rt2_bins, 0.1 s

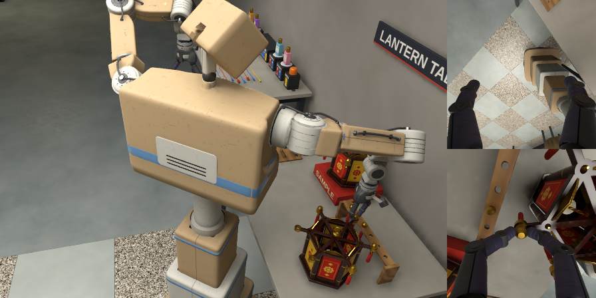R 302 -483 200, -3 1 -100, -87 49 3, 14, tips 0 -16 145, 0 15 146. L 352 280 545, 0 0 -100, 0 -100 0, 126, tips 0 75 146, 0 -74 147. Base. Camera -760 -415 1231, 71 34 -62, 44 -90 2

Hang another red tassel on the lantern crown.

0 128 128 128 128 128 128 255 128 123 131 128 136 133 128 128 128 128 128 128 0 128 128 128 128 128 128 128 128 128
